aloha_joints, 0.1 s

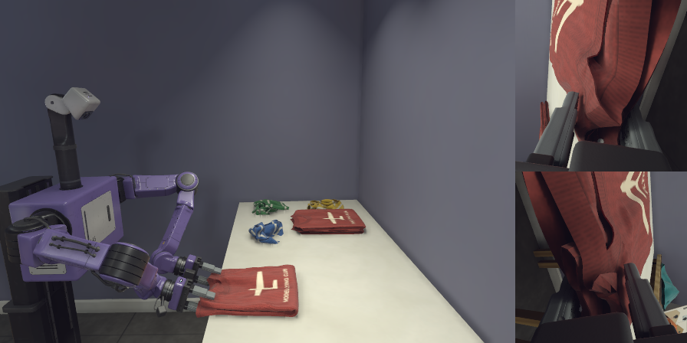R joints 87 20 48 119 -143 -113 76, 487 -66 810, 94 0 -34, 34 0 94, 44. L joints 93 22 41 122 -144 -110 80, 487 96 810, 94 0 -34, -34 0 -94, 44. Torso joints 702. Base. Camera 689 -1053 1456, -3 98 -21, 100 2 -3
[1.624, 0.382, 0.718, 2.129, -2.521, -1.928, 1.400, 0.46, 1.526, 0.357, 0.837, 2.076, -2.495, -1.974, 1.325, 0.47, 0.702, 0.000, 0.000, 0.000]

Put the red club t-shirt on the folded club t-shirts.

[1.709, 0.397, 0.728, 2.164, -2.452, -1.763, 1.301, 0.41, 1.598, 0.376, 0.855, 2.106, -2.416, -1.825, 1.228, 0.42, 0.702, 0.000, 0.000, 0.000]
